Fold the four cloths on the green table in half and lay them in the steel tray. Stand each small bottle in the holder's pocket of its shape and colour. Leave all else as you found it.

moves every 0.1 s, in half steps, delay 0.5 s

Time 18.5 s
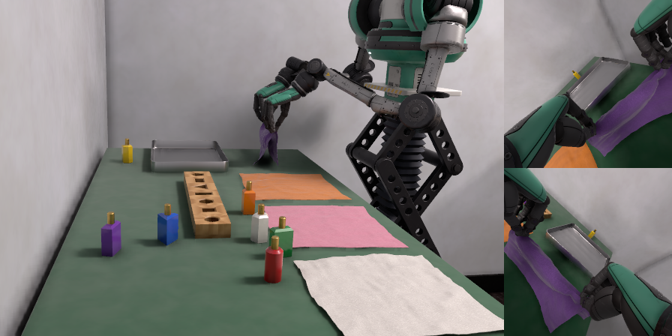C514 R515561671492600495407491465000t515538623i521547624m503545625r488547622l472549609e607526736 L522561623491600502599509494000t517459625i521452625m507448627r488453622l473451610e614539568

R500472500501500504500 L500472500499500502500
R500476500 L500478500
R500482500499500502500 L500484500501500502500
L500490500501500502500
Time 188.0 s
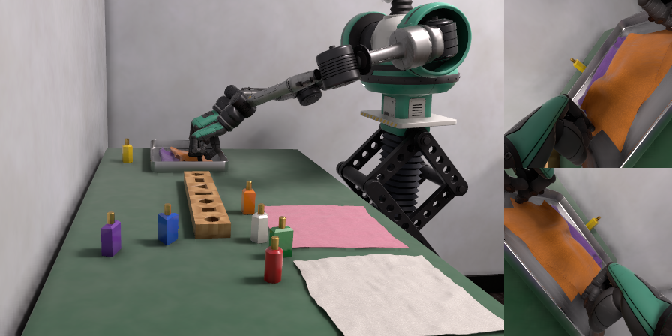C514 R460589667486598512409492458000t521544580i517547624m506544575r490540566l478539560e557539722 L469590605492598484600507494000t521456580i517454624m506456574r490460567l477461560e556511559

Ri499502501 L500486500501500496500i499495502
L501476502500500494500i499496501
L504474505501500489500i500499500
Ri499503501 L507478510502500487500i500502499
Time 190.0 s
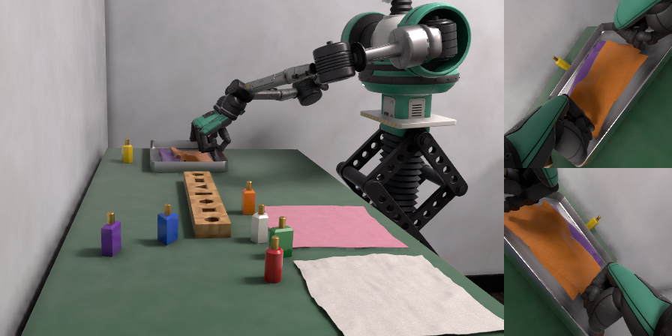C514 R460589667487598512409493458000t521544580i517548624m506544575r490540566l478539560e557540722 L478587616516598489598483494000t521456580i518452625m506456574r490460567l477461560e554509564

Ri499503501 L502506499
L501510498
L501512498
L500510500
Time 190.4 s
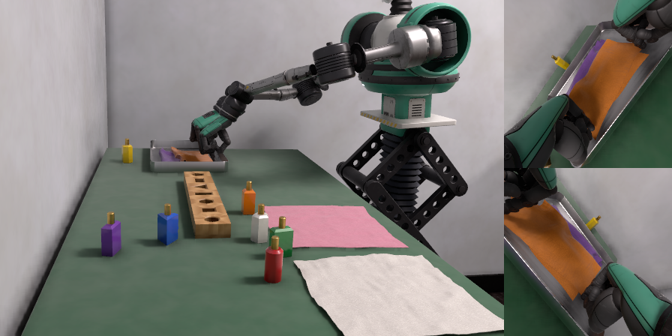C514 R460589667487598512409493458000t521544580i517546624m506544575r490540566l478539560e557540722 L478588616516598489598483494000t521456580i518452625m506456574r490460567l477461560e554510565

hold
hold
L502504499
Ri499500500 Li499498501
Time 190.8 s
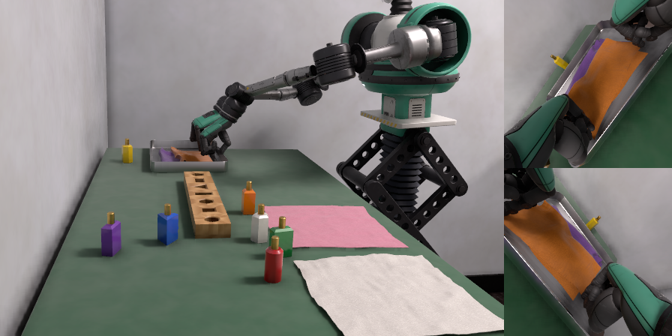C514 R460589667487598512409493458000t521544580i517548625m506544575r490540566l478539560e557540722 L478589616516598489598483494000t521456580i518452625m506456574r490460567l477461560e554510565

Ri500499500
Li499497501
hold
L499502498
R502502499i500499500 L498502494i499496501
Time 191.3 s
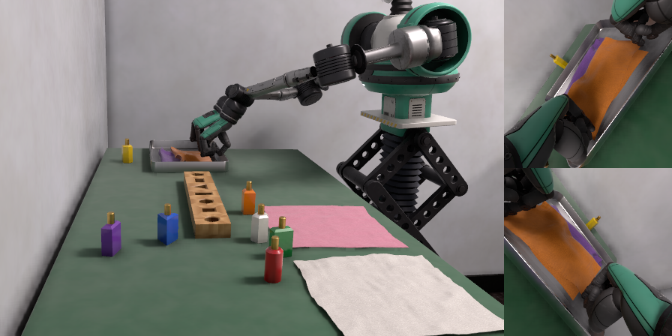C514 R460589667487598512409493458000t521544580i517549625m506544575r490540566l478539560e557540722 L478590616516598489598483494000t521456580i518454624m506456574r490460567l477461560e554511565

R504502499 L495502489
R504502499 L492504488i499496501
R506500498 L490502486
R506500498 L490502486
R506500498 L488502487i499495502
R506500498 L488502487
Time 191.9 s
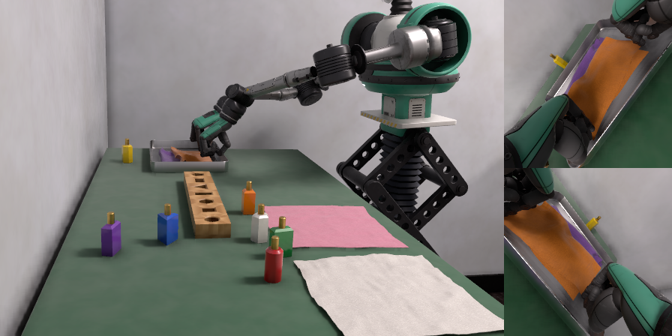C514 R461589667486598512409492458000t521544580i517549625m506544575r490540566l478539560e557540722 L478590615516598489598483494000t521456580i517454624m506456574r490460567l477461560e554511565

R506500498 L488502489i498494502
R506500498 L488502489
R506500498 L490504488
R504500499 L491504490i499495501
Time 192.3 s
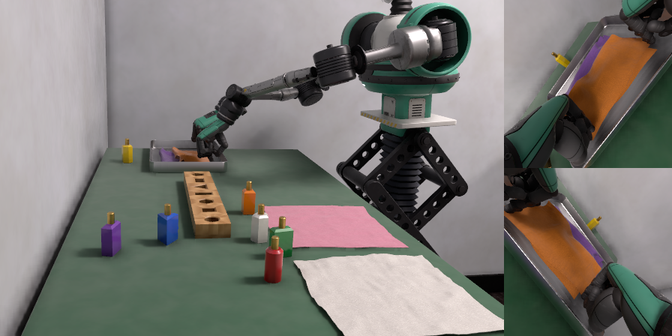C514 R462589667487598512409493458000t521544580i517547624m506544575r490540566l478539560e558540723 L476590613516598489598483494000t521456580i518454624m506456574r490460567l477461560e554511565

R504500499 L493504491
hold
Li498493502
hold
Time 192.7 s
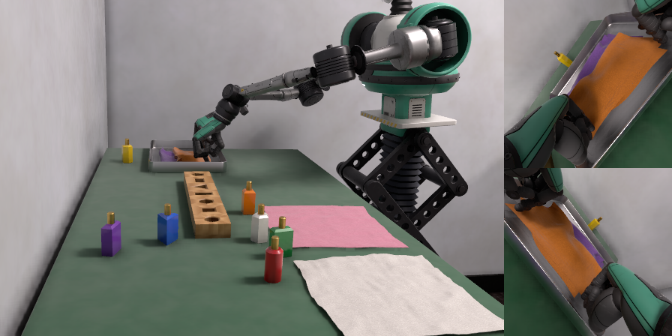C514 R463589666487598512409492458000t521544580i517547624m506544575r490540566l478539560e558540723 L473590610516598489598483494000t521456580i517452625m506456574r490460567l477461560e554511565

hold
hold
hold
Li499495501
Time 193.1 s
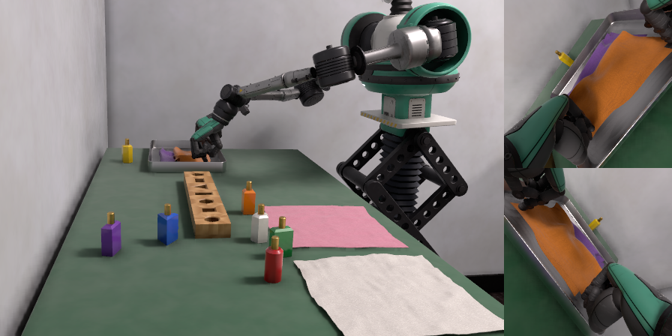C514 R464589666487598512409493459000t521544580i517547624m506544575r490540566l478539560e559540724 L472590609516598489598483494000t521456580i517453624m506456574r490460567l477461560e554511566

R498496499 L500498500i499496501
R498484501 L500486500
R500470500 L504468499499500504500i499497501
R501460498499500498500 L510452493500500506500i500501500e502468464
R502460493499498498500 L516446485502498508500i500502499
R501464487498498499500 L523450477505498509500
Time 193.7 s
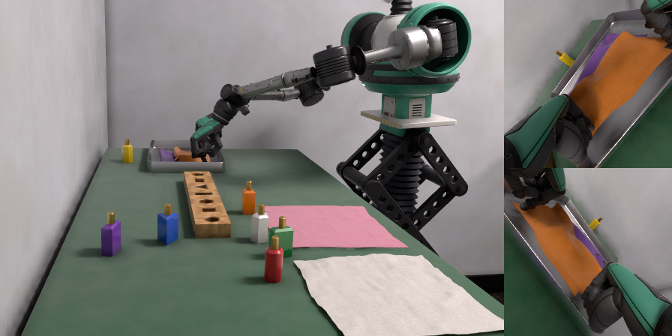C514 R464589666487598512409493458000t521544580i517547624m506544575r490540566l478539560e559540724 L472590609516598489598483494000t521456580i517451625m506456574r490460567l477461560e554511566

R503474480495498495500 L530456468505498509500i500501500
R504480476495496495500 L535460463507498509500
R504482476495496497500 L537462460507498509500
R502482477493498498500 L538462460507498509500i500501500
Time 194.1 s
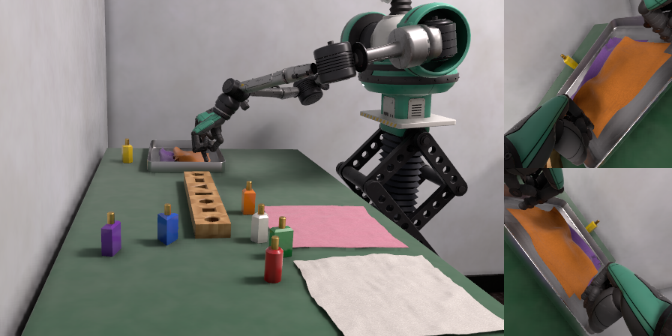C514 R464584666487599512409493459000t521544580i517547624m506544575r490540566l478539560e558539724 L473584609513598488599486494000t521456580i517449625m506456574r490460567l477461560e555508561

R504484476493498496500 L541464461507498509500e542480436
R505486474495498495500 L540466459507498509500e545480439
R504488470495498497500 L540470457507498509500e549486444
R504490463498498499500 L540474457505498505500
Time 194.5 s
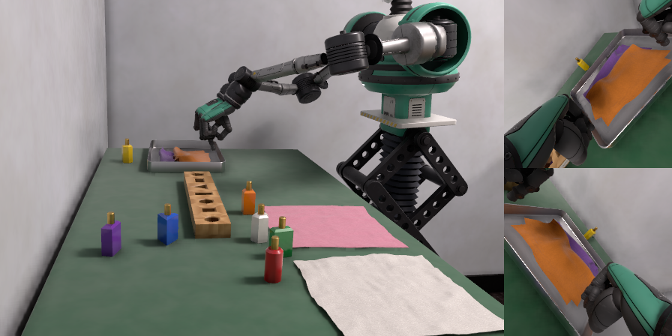C514 R464578662489599508410494457000t521544580i517547624m506544575r490540566l478539560e556538724 L479574602506599492600493495000t521456580i517451625m506456574r490460567l477461560e559503547

R505492459498496499500 L542482457503500503500
R508496454 L543488454
R507498452499498498500 L544490452
R507498450499498498500 L545488454502500499500
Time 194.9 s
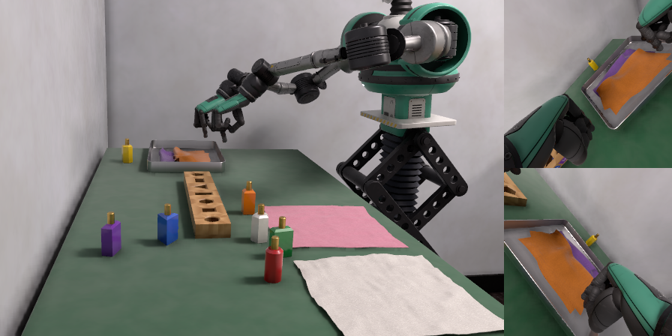C514 R465575657492600504411494456000t521544580i517547624m506544575r490540566l478539560e554538721 L487566594499600497600501497000t521456580i517453624m506456574r490460567l477461560e568499533

R507496450499496498500 L545490454
R507498450 L544490452
R507498450499498498500 L544492452501500502500
R506498448498498499500 L545492454
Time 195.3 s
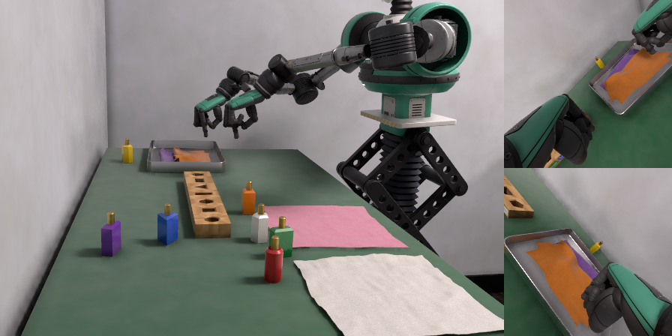C514 R466573648493600502412494454000t521544580i517547624m506544575r490540566l478539560e552538716 L496562585495600499600505498000t521456580i517453624m506456574r490460567l477461560e580497523

R506496448498498499500 L545492454
R507498450 L544490452502500499500
R507498450499496498500e487494470 L544490452
R507498450 L547490453501500502500
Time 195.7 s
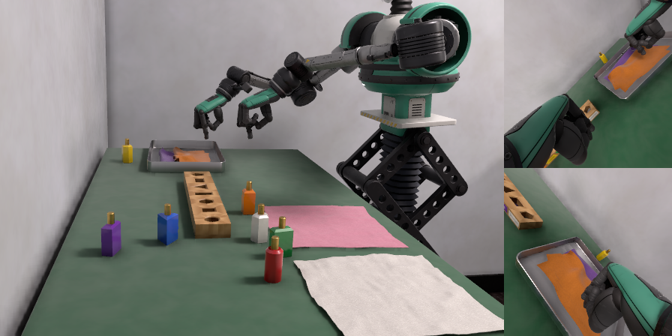C514 R468573637494600501412496452000t521544580i517547624m506544575r490540566l478539560e550539709 L506560574495600500600505498000t521456580i517453624m506456574r490460567l477461560e593496515

R506496455 L542492459
R507496465498498501500 L532494468
R504498478 L519496480
L508498491
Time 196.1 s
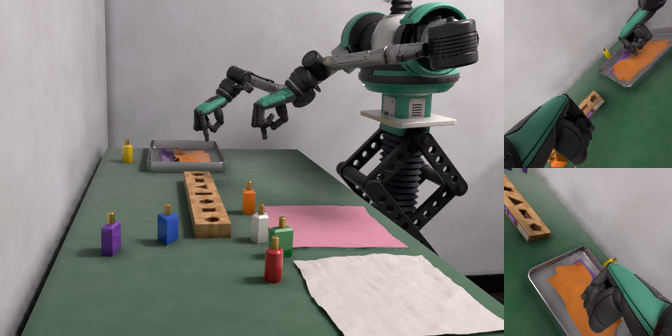C514 R469572626496600500413496451000t521544580i517547624m506544575r490540566l478539560e547539701 L515558564493600501600507498000t521456580i517453624m506456574r490460567l477461560e608495510

R499500498 L501498498
hold
hold
Rt500500502i500503501
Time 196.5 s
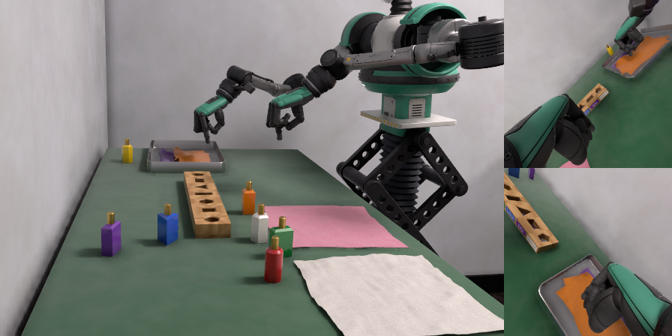C514 R470572616496600500414497449000t521544580i517547624m506544575r490540566l478539560e545538695 L524556556492600502600508498000t521456580i517453624m506456574r490460567l477461560e622494508

Rt499499514i498516504
Rt497484536i497535504
Rt495456541i498546501l501500500
Rt495447527i500542496
Rt497462508
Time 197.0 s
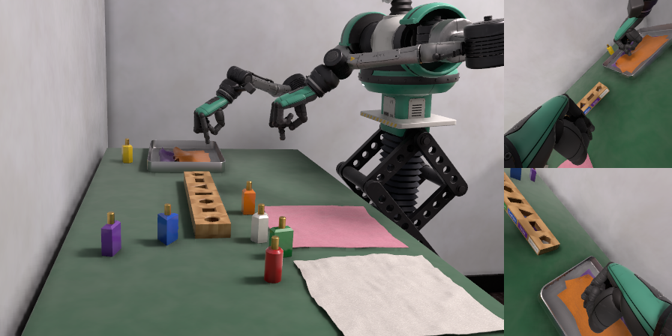C514 R470572615496600499414496449000t521544581i517547624m506544575r490540566l478539560e545538694 L525556554492600502600508498000t521456580i517453624m506456574r490460567l477461560e624494508

Rt499482498
Rt500493498
hold
hold
